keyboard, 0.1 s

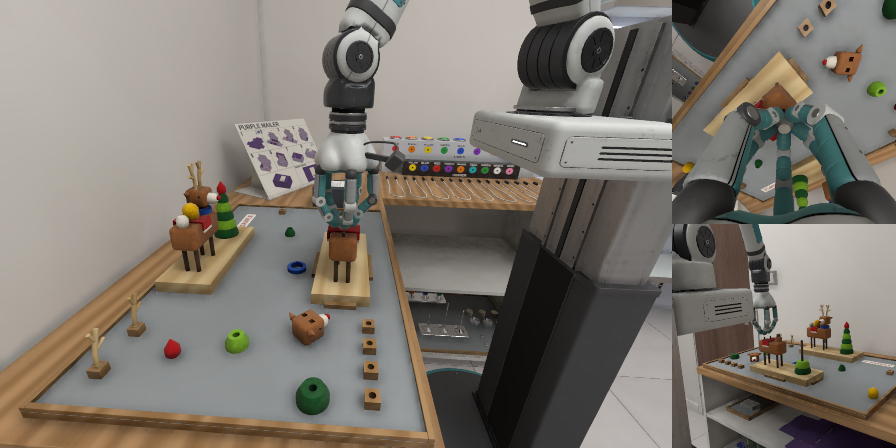R 19 205 516, 0 100 0, -99 0 17, 17, tips 0 -15 147, 15 -5 146, 10 14 147, -11 14 147, -16 -5 146. Base. Camera 1249, 1 39 92, 100 -3 0

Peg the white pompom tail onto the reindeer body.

> d1 f2 x15
